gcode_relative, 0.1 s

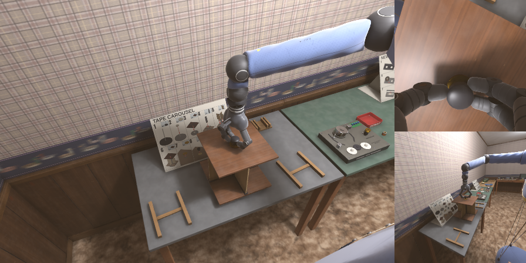R 717 136 270, 0 1 -100, 86 51 1, 30, tips 0 -29 158, 15 20 160, -15 27 161. Base. Camera 30 354 1017, 73 -6 -68, -16 -98 -8

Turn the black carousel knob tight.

G91 G1 X0.3 Y0.0 Z0.1 A0.0 B0.0 C0.0 S35.4
M100 (thumb) 0.0 -1.9 0.1
M100 (index) 0.0 2.1 -0.1
M100 (middle) 0.0 1.4 -0.2
